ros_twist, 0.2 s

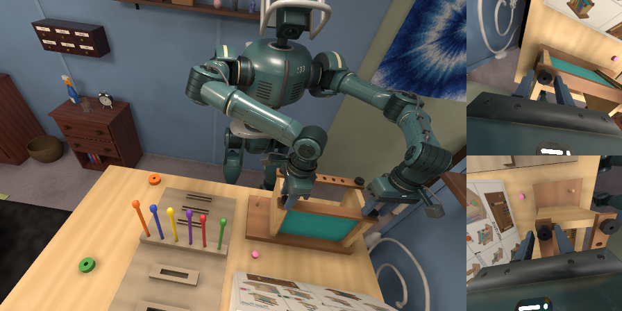R 538 -65 224, 1 1 -100, -99 11 0, 41. L 595 179 224, 1 -1 -100, -12 -99 1, 41. Base. Camera 869 -304 719, -71 15 -69, 12 99 9

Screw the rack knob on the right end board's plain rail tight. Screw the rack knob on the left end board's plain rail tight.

right_twist: {linear: {x: -0.004, y: -0.003, z: -0.002}, angular: {x: 0.00, y: 0.00, z: 2.10}}
right_gripper: {position: 0.041}
left_twist: {linear: {x: -0.004, y: -0.002, z: 0.001}, angular: {x: 0.01, y: 0.06, z: 2.10}}
left_gripper: {position: 0.041}
cmd_vel: {linear: {x: 0.000, y: 0.000}, angular: {z: 0.00}}
